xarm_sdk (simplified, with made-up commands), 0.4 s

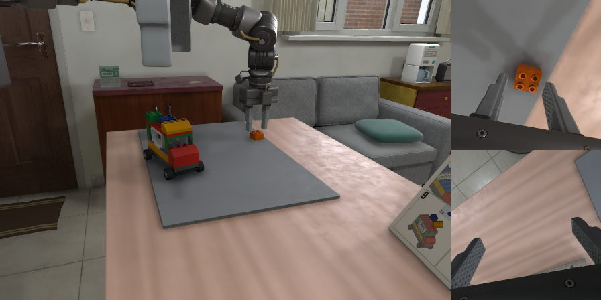R 456 -75 1162, 0 0 -100, 0 100 0, 110. L 597 568 880, 0 0 -100, 88 48 0, 44. Base. Camera 510 -375 1184, -1 92 -38, 100 2 2
right.set_servo_cartesian([456.3, -74.6, 1161.8, 180.0, 0.0, -180.0])
right.set_gripper_position(850)
left.set_servo_cartesian([596.6, 568.3, 879.6, -179.8, -0.1, 118.7])
left.set_gripper_position(342)
base.move(0.0, 0.0, 0.0)

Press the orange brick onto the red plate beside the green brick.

right.set_servo_cartesian([456.9, -74.1, 1161.5, 180.0, 0.0, -180.0])
left.set_servo_cartesian([597.4, 569.6, 856.3, -179.9, -0.1, 118.6])
left.set_gripper_position(149)
base.move(-0.1, 0.0, 0.0)
